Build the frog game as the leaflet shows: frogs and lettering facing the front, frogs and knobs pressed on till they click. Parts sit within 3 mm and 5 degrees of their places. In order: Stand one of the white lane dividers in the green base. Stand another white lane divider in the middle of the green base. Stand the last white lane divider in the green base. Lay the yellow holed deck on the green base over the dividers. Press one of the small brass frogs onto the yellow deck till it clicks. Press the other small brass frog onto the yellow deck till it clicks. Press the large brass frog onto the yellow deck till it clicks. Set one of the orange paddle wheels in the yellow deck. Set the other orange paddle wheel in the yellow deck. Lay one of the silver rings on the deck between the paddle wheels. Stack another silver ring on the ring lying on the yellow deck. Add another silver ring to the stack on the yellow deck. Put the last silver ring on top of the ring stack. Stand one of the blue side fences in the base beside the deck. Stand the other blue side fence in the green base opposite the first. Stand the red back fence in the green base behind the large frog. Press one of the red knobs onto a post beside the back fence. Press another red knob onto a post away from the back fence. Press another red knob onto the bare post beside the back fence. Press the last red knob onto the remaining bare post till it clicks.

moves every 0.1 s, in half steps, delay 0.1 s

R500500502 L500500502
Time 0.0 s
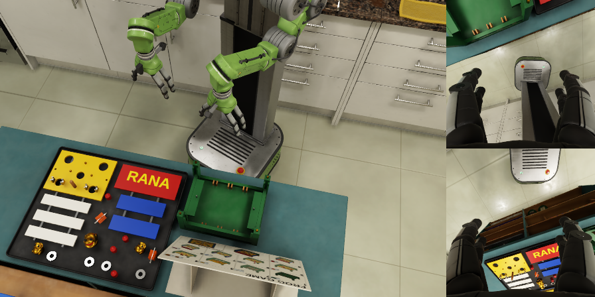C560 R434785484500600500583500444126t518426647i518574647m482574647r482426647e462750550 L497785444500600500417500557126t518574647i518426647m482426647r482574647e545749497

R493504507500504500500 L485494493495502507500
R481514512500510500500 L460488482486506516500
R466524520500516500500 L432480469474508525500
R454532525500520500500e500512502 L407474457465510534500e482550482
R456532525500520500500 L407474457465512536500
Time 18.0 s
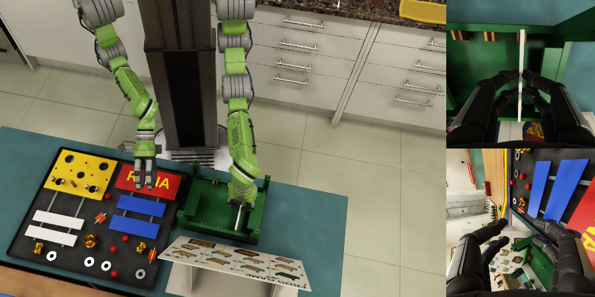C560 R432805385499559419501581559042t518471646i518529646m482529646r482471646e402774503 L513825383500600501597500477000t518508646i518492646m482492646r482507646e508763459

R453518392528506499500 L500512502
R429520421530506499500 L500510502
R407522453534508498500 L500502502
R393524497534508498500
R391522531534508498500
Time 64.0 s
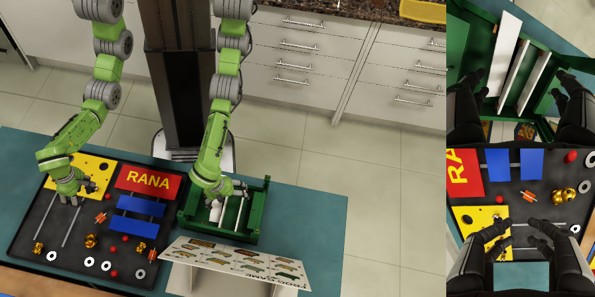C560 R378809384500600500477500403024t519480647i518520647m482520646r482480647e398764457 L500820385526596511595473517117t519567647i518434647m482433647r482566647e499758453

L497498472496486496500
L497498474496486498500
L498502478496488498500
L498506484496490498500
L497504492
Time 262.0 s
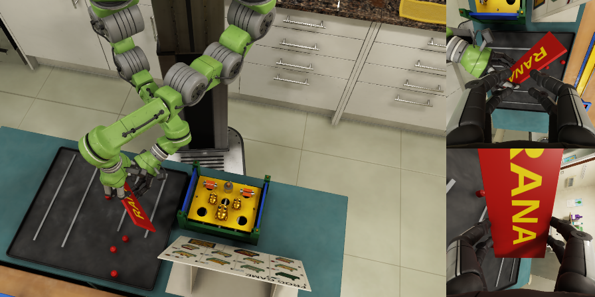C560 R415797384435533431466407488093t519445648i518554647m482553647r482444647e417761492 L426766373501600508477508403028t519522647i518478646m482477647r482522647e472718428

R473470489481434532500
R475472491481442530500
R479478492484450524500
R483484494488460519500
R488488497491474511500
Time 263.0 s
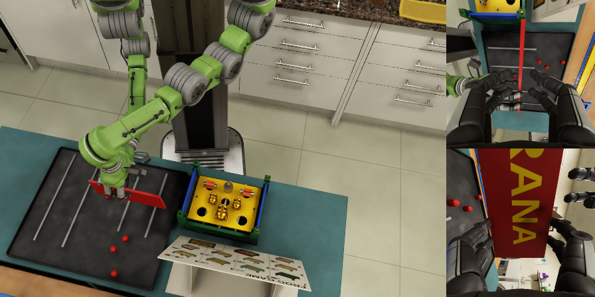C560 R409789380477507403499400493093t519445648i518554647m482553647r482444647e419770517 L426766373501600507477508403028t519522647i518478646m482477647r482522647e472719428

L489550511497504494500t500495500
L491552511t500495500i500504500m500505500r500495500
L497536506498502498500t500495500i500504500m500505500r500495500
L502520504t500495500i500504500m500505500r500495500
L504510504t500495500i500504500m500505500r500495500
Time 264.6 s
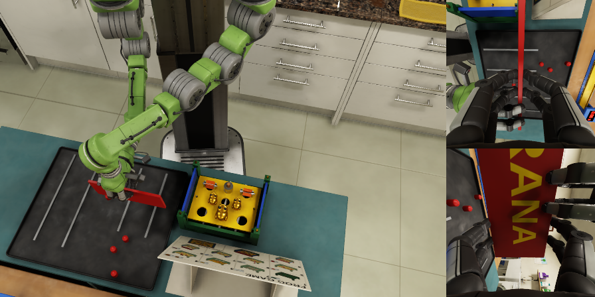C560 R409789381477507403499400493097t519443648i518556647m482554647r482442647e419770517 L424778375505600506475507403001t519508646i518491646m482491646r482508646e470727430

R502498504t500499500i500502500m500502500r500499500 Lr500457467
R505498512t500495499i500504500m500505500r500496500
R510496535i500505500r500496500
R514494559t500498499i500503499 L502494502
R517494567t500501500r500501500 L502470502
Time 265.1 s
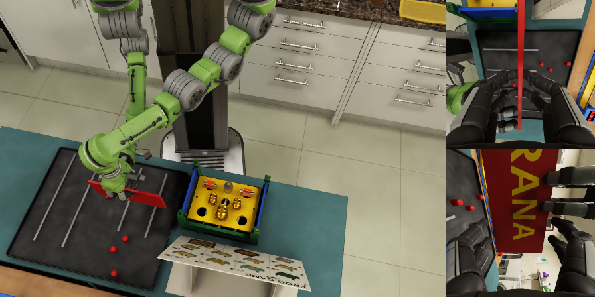C560 R411788387477507403499400493107t519438647i518561647m482559647r482437647e416770524 L424777375505600506475507403001t519508646i518491646m482491646r482508646e470727430

R514494561r500503500 L502446500
R510496537 L518428496
Re493518513 L539432492e520464496
R504498502e502520504 L575466486498498502500e514482497
Re504514502 L607510481e563530510
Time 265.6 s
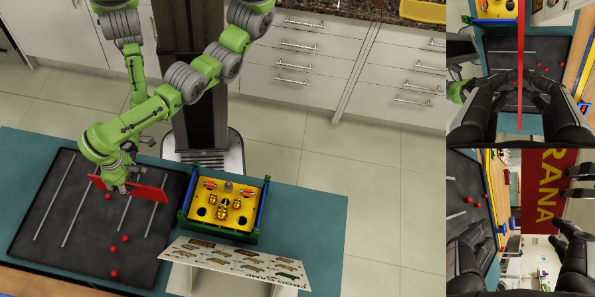C560 R412788395477507403498400493105t519439647i518561646m482560647r482440647e411771531 L431764372504600505475506403001t519508646i518491646m482491646r482508646e475718429

R504498502500500500500 L623530481498500500500
L623530481496500500500
L621530483
L621532482498500500500
L619532480498500498500
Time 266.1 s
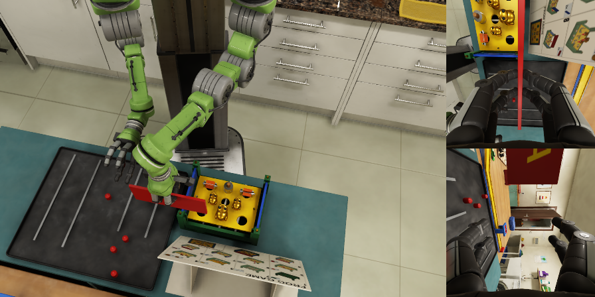C560 R413788395477507403498400493105t519439647i518561646m482560647r482440647e411772531 L464772366502600502476503403001t519508646i518491646m482491646r482508646e493730432

L619534480498498498500
L615530482496498500500
L607528483
L581526490
L552524495
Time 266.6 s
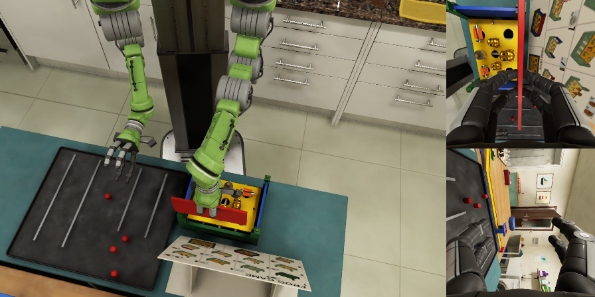C560 R413788395477507403498400493105t519439647i518561646m482560647r482440647e411772531 L492781361502600500477501403001t519508646i518491646m482491646r482508646e507737434

L524518498498500498500
L506510499e502500504
L498504502
L498502502
hold
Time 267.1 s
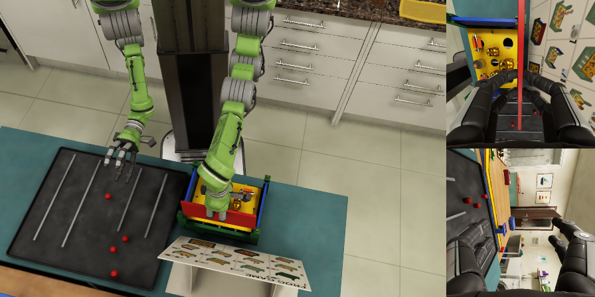C560 R413788395477507403498400493105t519439647i518561646m482560647r482440647e411771531 L495784360503600500476500403001t519508646i518491646m482491646r482508646e508739434

hold
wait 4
L498498504
hold
L500498502
hold
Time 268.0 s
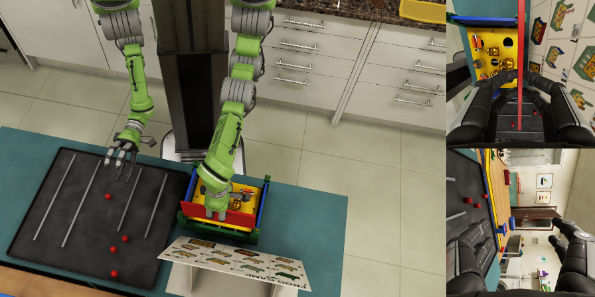C560 R413788395477507403498400493105t519439647i518561646m482560647r482440647e411771531 L494784360503600500477500403001t519508646i518491646m482491646r482508646e508739434

hold
Lt500471481i500541468
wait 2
R493512491496508484500t500505500i500494500m500496500r500506500 L500506500502502500500
R484526480494516464500t500511500i500488500m500490500r500511500 L498514500
R477538468492524446500t500511500i500487500m500489500r500512500 L496512500
R472546461491530435500t500508500i500487500m500489500r500512500 L494504501
R469550457489536429500t500505500i500487500m500489500r500512500 L498504502500500502500
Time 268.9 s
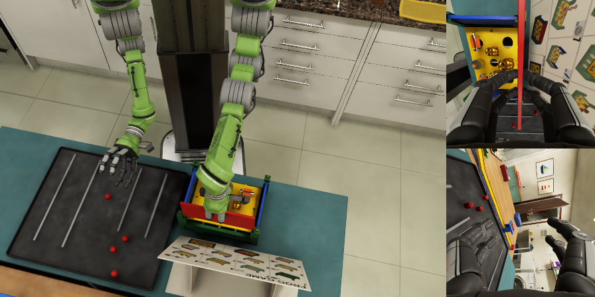C560 R408794390467511406469405500083t519450647i518549646m482550647r482450647e412778521 L494786360503600501476501403001t519508646i518491646m482491646r482508646e508740434

R469552457488538427500t500504500i500488500m500489500r500512500 L504506502500500504500
R471552457488538427500t500506500i500495500m500490500r500505500 L506510501500500504500
R471548457488540427500t500508500i500496500m500495500r500505500 L506510501500500504500
R473546457486540427500t500508500m500496500r500503500 L504514504
R476544458484542427500t500502500i500494500m500494499r500506500 L502516504
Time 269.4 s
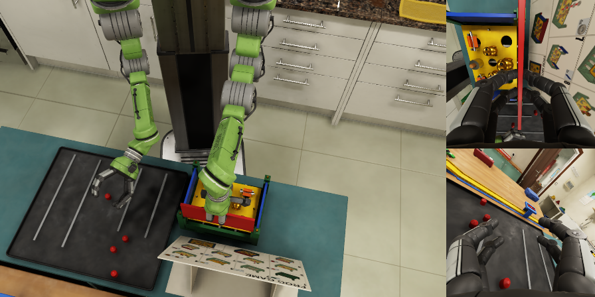C560 R400809378449529419421447531063t518459647i518537646m482538647r482462647e418786502 L494789360500600501476501403001t519508646i518491645m482491646r482508646e509742434

R478542460485544429500t500514497i500476495m500476494r500524495 L500510502
R482538460485546431500t500501500i500498500m500498500r500502500 L500502502
R486532459485548433500t500502500i500505501m500505501r500495501
R490528461485550435500r500488502
R494522462485554437500
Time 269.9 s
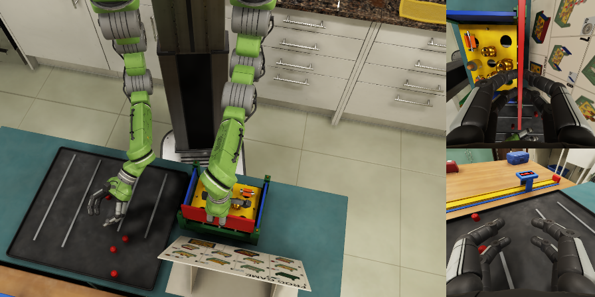C560 R394820366444553436428507569051t518465646i518532646m482531646r482468647e421788481 L494791360500600501476501403001t519508646i518491645m482491646r482508646e509743434

R496516464485556437500m500503500
R500510466486556439500
R502508466488558441500
R507500467490562443500
R509492469490564445500
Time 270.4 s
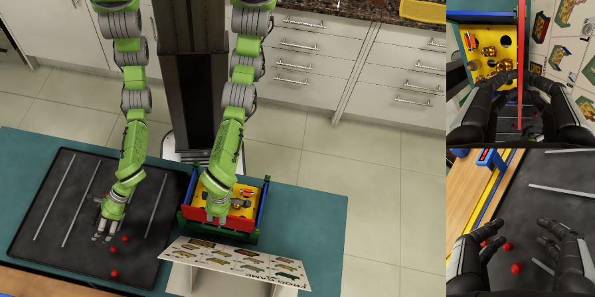C560 R394825357452576456488544589054t518465646i518535647m482536647r482465647e422784459 L494791360500600501476501403001t519508646i518491645m482491646r482508646e509743434

R513484469492564446500
R515478470495564448500
R519470472497566450500
R519464474501568452500
R523458473503570451500
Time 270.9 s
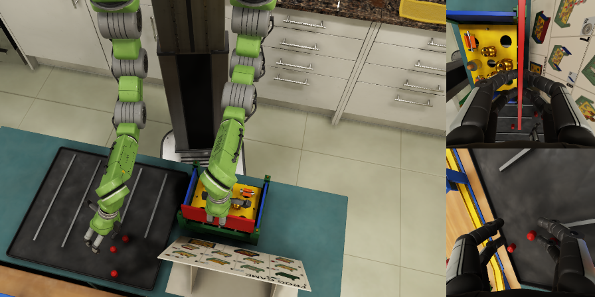C560 R398821349473593475561537571054t518465646i518535647m482536647r482465647e419774439 L494791360500600501476501403001t519508646i518491645m482491646r482508646e509743434

R524462475503570453500
R524490479503566455500
R520522482504558459500
R513546491503538474500
R506552497501516488500
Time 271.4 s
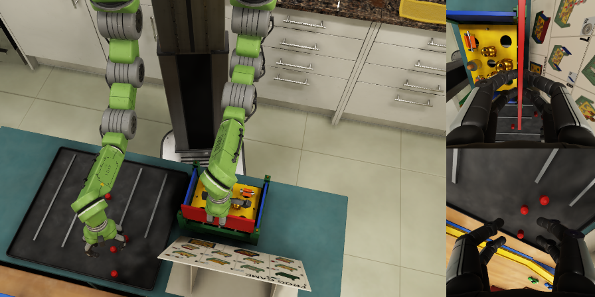C560 R405819343501599487598502522054t518465646i518535647m482536647r482465647e414767427 L494791360500600501476501403001t519508646i518491645m482491646r482508646e509743434

R502536502
R502514504498500500500
R500504504
hold
R500500502
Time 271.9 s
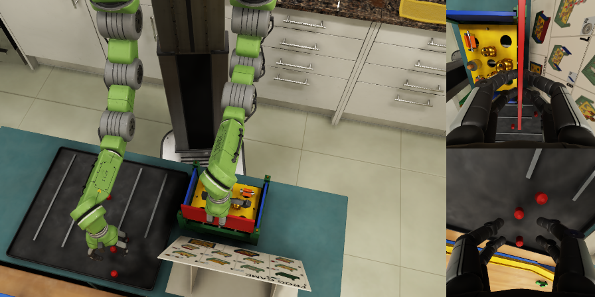C560 R405826343503599487598500518054t518465646i518535647m482536647r482465647e413768428 L494791360500600501476501403001t519508646i518491645m482491646r482508646e509743434

hold
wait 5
R502498504
hold
hold
R500496502
